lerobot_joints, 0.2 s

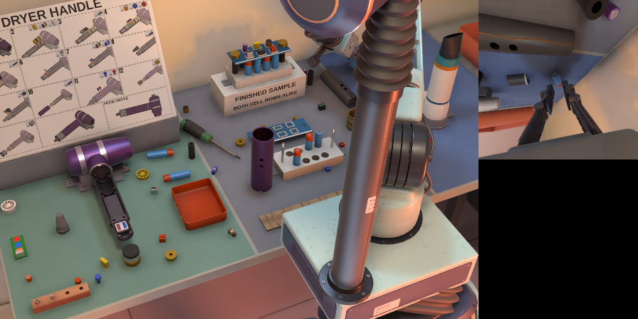R joints 33 66 26 77 -100 46 -66, 686 -345 51, 33 -62 -71, 88 47 -1, 23. Torso joints 346. Base. Camera -633 562 1125, 67 -29 -68, -39 -92 0
{"j1.pos": 32.9, "j2.pos": 66.2, "j3.pos": 26.2, "j4.pos": 76.8, "j5.pos": -99.7, "j6.pos": 45.7, "j7.pos": -65.7, "grip.pos": 17, "t1.pos": 345.8, "forward.pos": 0.0, "left.pos": 0.0, "turn_left.pos": 0.0}

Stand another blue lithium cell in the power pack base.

{"j1.pos": 32.8, "j2.pos": 66.3, "j3.pos": 26.1, "j4.pos": 76.9, "j5.pos": -100.0, "j6.pos": 45.5, "j7.pos": -65.3, "grip.pos": 17, "t1.pos": 345.8, "forward.pos": -0.1, "left.pos": 0.0, "turn_left.pos": 0.0}
